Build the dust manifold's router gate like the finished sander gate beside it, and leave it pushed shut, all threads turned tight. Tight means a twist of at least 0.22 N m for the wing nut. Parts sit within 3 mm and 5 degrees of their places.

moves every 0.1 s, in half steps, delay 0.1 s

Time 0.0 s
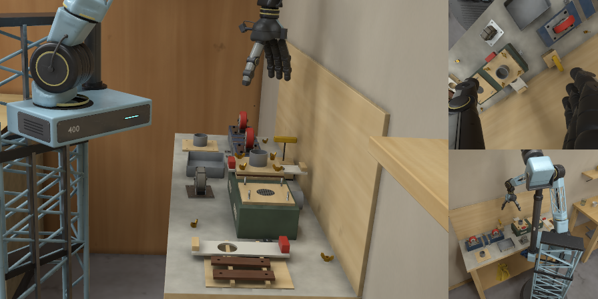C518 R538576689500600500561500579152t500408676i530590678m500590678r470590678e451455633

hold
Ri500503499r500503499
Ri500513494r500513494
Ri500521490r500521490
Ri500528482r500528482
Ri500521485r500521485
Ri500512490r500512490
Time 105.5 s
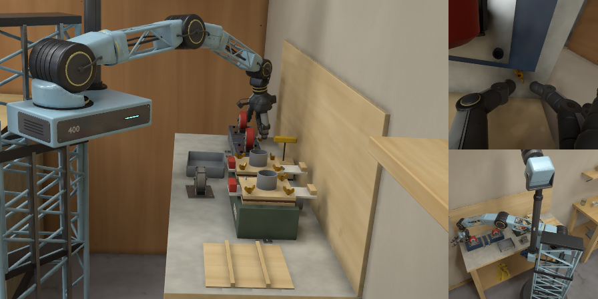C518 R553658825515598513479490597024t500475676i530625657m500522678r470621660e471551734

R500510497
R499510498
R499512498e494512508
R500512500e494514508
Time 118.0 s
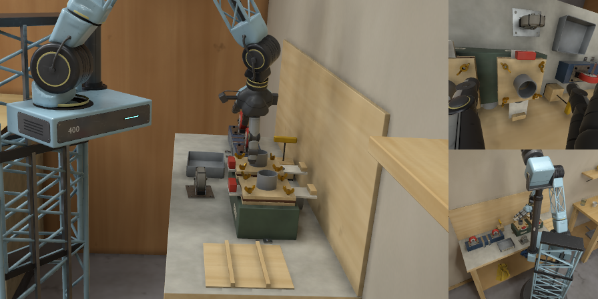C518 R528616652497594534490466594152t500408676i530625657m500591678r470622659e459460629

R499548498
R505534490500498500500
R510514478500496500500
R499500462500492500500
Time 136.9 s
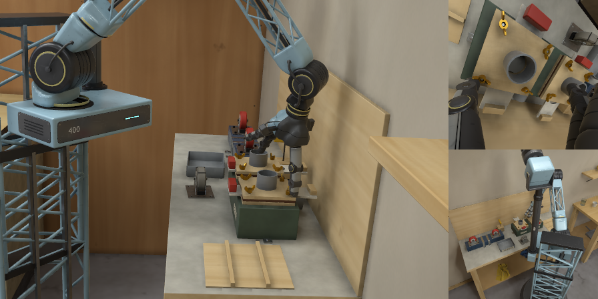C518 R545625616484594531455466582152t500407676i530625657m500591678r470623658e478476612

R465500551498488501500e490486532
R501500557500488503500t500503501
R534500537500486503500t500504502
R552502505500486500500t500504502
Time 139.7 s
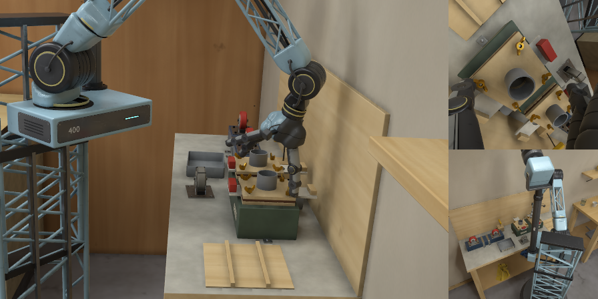C518 R539626612475594523429466561152t500403674i530625657m500591678r470623658e479476612

R510500533500562503500
R508500528500556503500t500511505
R507500523501552502500t500513506e493492514
R507500523501550502500t500514506
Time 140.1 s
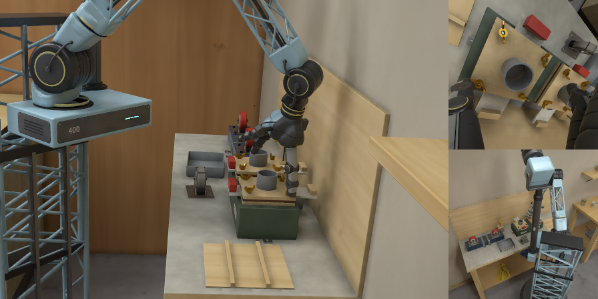C518 R543626618484594529454467583152t500401673i530625657m500591678r470623658e477475613

R508500525503550503500t500516507
R510500523503552503500t500518508
R511500525503552503500t500520509
R511500528501552504500t500522509
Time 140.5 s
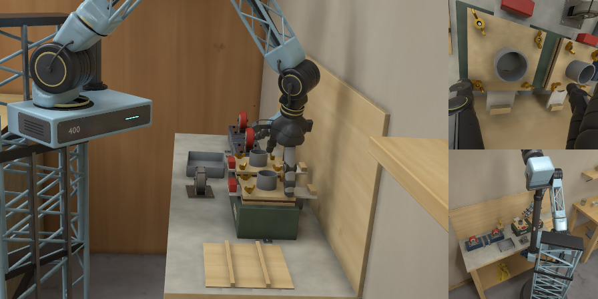C518 R548626620495594533483467593152t500399672i530625657m500591678r470623658e476474615

R502500524502540506500t500524510
Rt500527511
Rt500529511
R484500521t500530511
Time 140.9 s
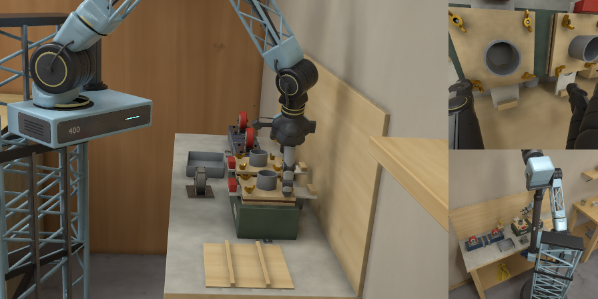C518 R552626621502594533502467594152t500398671i530625657m500591678r470623658e476473617

R486500520t500532511
R498498507t500533511
R512494492504510505500t500534512
R509474492t500532511e495496504
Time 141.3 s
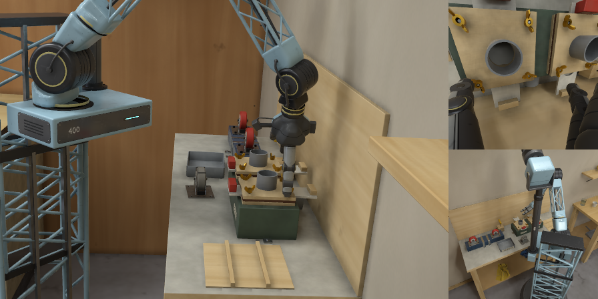C518 R553626620502594533502467594152t500403673i530625657m500591678r470623658e477474616

R495452504t500528508e475476514
R449458520t500518505e455460515
R406478525t500495499e438452511
R383494526t500479494e431450509
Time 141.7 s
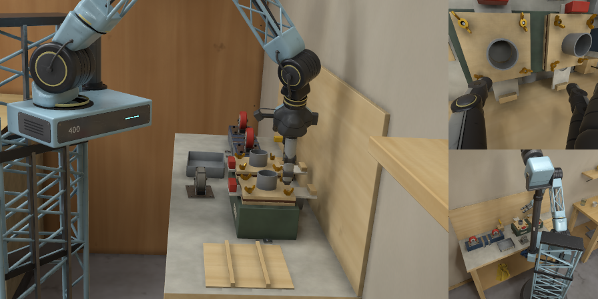C518 R550619621502594534505466594136t500432683i530625657m500591678r470623658e472470618

R377502532501502502500t500478493e436456508
R408522528t500483493e469480500
R454542513t500491496e506506492
R495540507503498503500t500497498
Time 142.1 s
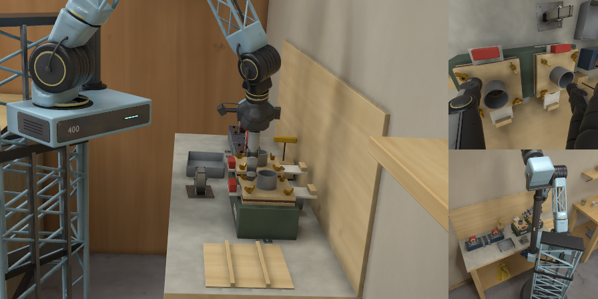C518 R528620627503594533506466594152t500410677i530625657m500591678r470623658e460461620

R516518510501494502500
R530502495500492500500
R538498473500488500500
R518500450500486500500
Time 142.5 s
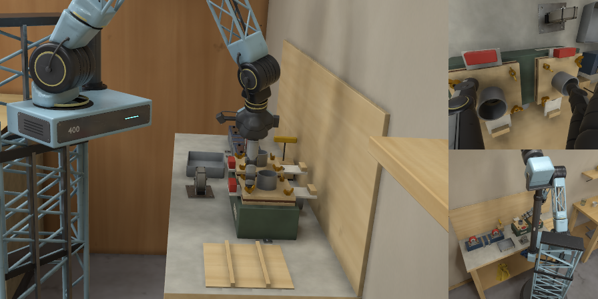C518 R529625627502594534503466594152t500407676i530625657m500591678r470623658e465464618

R484500438500486500500
R447498456500488500500
R426500487500488500500t500496499e471482496
R434500527498488501500e475480516
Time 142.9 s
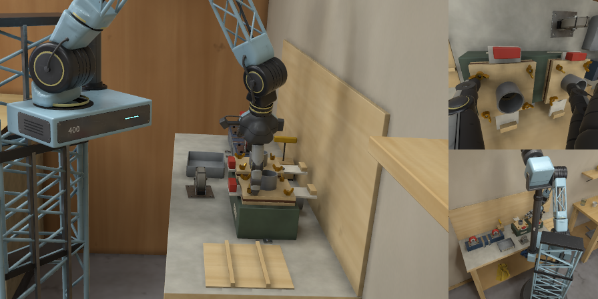C518 R528625617498594534494466594152t500409676i530625657m500591678r470623658e465465613

R460500558498488501500e487486527
R501500560500486503500e506500526
R534502542501486502500t500505502e526514518
R551500504501486502500t500505502
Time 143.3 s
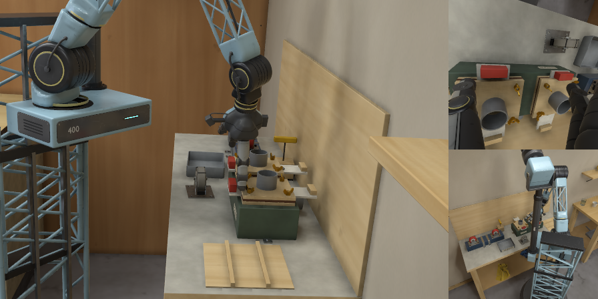C518 R519625626495594533485466593152t500403674i530625657m500591678r470623658e462463617

R545500467500486500500t500504502
R512500440502486499500
R473500434502486499500
R441500459499486498500t500496498
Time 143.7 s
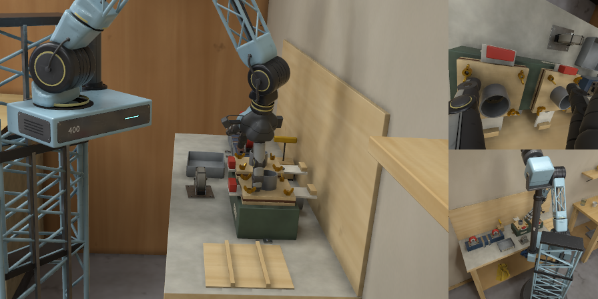C518 R527625622491594533476466591152t500411678i530625657m500591678r470623658e467466615

R421502494498488501500t500495498
R438502535500488503500t500498499e479482518
R468500559501488502500e493490529
R513500555501488502500t500503501
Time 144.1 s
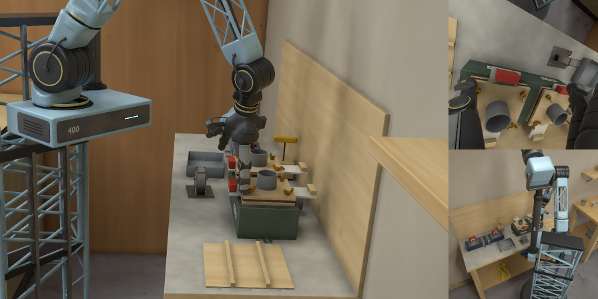C518 R514625619488594532466466588152t500404675i530625657m500591678r470623658e462463613

R541500533501486502500t500504501
R550502491500486500500t500503501
R540502455500486500500
R502500435500486500500
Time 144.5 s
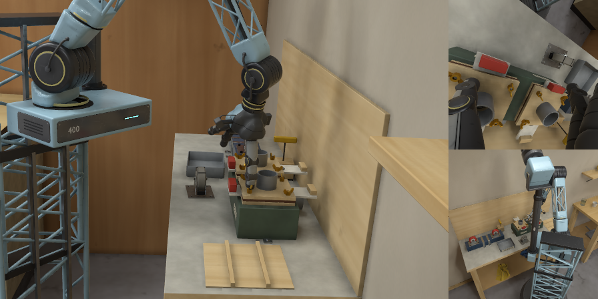C518 R520625625485594531459466584152t500410677i530625657m500591678r470623658e466465616

R465500435500486500500t500496499
R438500464500488500500t500495498
R423500503500490500500e470480508
R446500538500488500500
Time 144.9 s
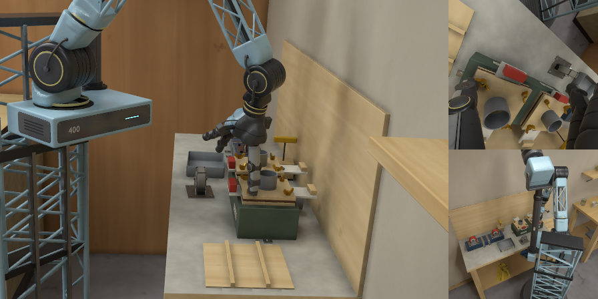C518 R516625614482594529449466579152t500405675i530625657m500591678r470623658e464465611

R480500559498488501500
R522500547500486503500t500504502
R549500521501486502500
R551502480500486500500t500503501
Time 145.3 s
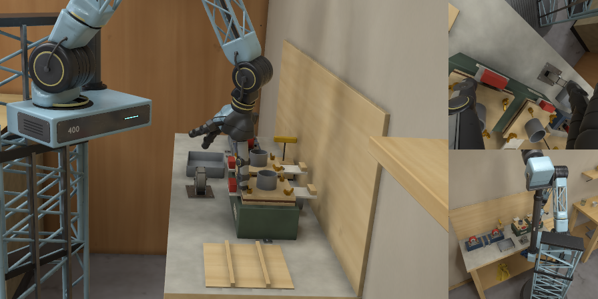C518 R511625623479594527443466575152t500406675i530625657m500591678r470623658e463463616

R533502446500486500500
R494500434500486500500t500498499
R458500439502486499500e484492482
R431502472500488500500t500495498e473484497
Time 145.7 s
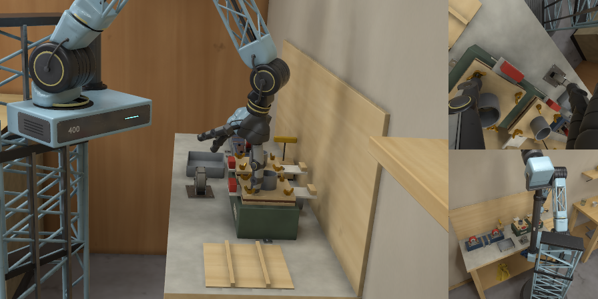C518 R517625615476594525435466568152t500411677i530625657m500591678r470623658e467467612

R427502510498490501500e471480509
R458500544498494501500e484486521
R497500561t500503502
R530500548t500504502
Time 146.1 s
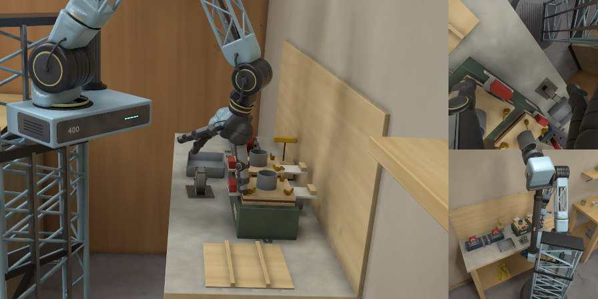C518 R505626614475594523430466563152t500404674i530625657m500591678r470623658e462463613

R547500521
R545500491t500502501
R532500476
R516502473t500498499
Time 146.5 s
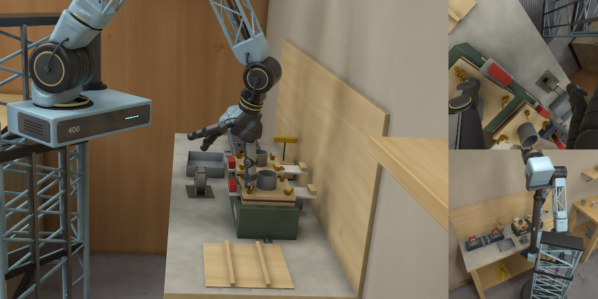C518 R513626620474594523430466563152t500410677i530625657m500591678r470623658e466465615

R508500475t500496498
R503500482t500493497
Rt500490496
Rt500488495
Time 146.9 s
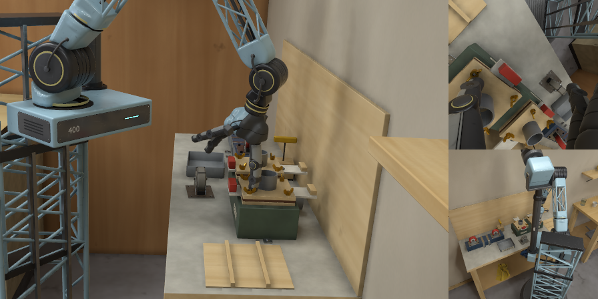C518 R516626616474594523429465561152t500415679i530625657m500591678r470623658e467467613

Rt500487494
Rt500487494
R499500496498504501500t500489494
R511500501498530501500
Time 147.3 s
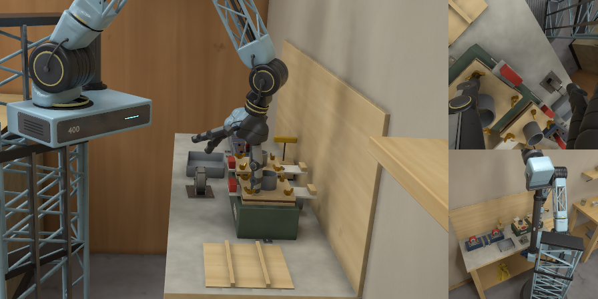C518 R516626615474594523429466561152t500407676i530625657m500591678r470623658e467467613

R528500505498562501500e500500503
R531500502498570501500e495496504
R521500500499562498500e491494502
R515500495499556498500t500495498
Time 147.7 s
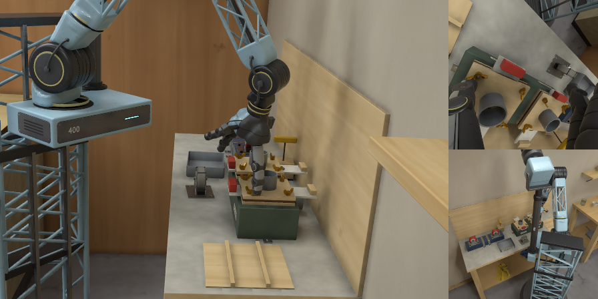C518 R521626617482594530452465580152t500405675i530625657m500591678r470623658e467467613

R510500494498556501500t500496498
R508500493498558501500
R503500495498558501500t500496498
R495500494500544503500
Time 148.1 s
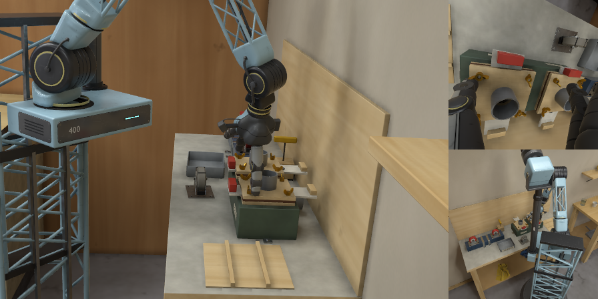C518 R526626618495594534481466592152t500406675i530625657m500591678r470623658e466466613

R486500493500526506500
hold
Rt500495498
hold
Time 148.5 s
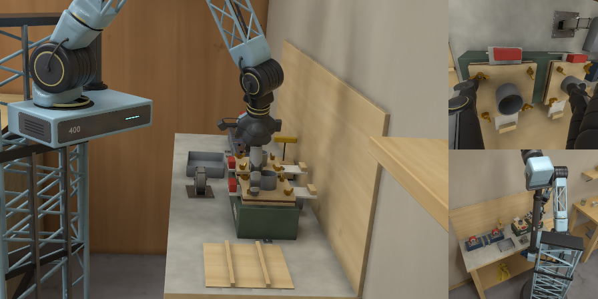C518 R529626618500594535493465594152t500407675i530625657m500591678r470623658e465465612

R496500498
R515496505
R518474506t500496498
R507448505t500498499e472476529
